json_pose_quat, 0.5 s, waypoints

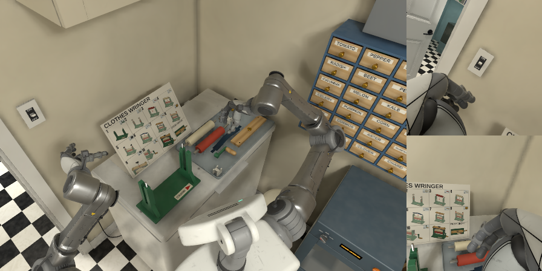R 488 -305 364, 10 36 -93, 96 -29 -1, 45, tips 14 20 134, 26 81 135, 7 81 136, -11 43 71. L 635 183 375, 62 -65 -44, -70 -72 7, 104, tips 9 10 133, 25 -112 135, 6 -113 135, -11 -113 131. Base. Camera -108 187 1124, 57 -37 -73, -54 -84 1
{"right": {"position": [0.488, -0.305, 0.364], "rotation": [0.118, -0.789, -0.584, -0.150], "gripper": 0.045, "thumb": [0.014, 0.020, 0.134], "index": [0.026, 0.081, 0.135], "middle": [0.007, 0.081, 0.136], "ring": [-0.011, 0.043, 0.071]}, "left": {"position": [0.635, 0.183, 0.375], "rotation": [0.225, 0.793, -0.302, 0.478], "gripper": 0.104, "thumb": [0.009, 0.010, 0.133], "index": [0.025, -0.112, 0.135], "middle": [0.006, -0.113, 0.135], "ring": [-0.011, -0.113, 0.131]}, "base": [0.000, 0.000, 0.000]}

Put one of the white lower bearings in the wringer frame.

{"right": {"position": [0.488, -0.303, 0.365], "rotation": [0.117, -0.789, -0.584, -0.150], "gripper": 0.044, "ring": [-0.010, 0.043, 0.071]}, "left": {"position": [0.635, 0.185, 0.375], "rotation": [0.226, 0.793, -0.302, 0.478]}, "base": [0.004, -0.040, 0.070]}
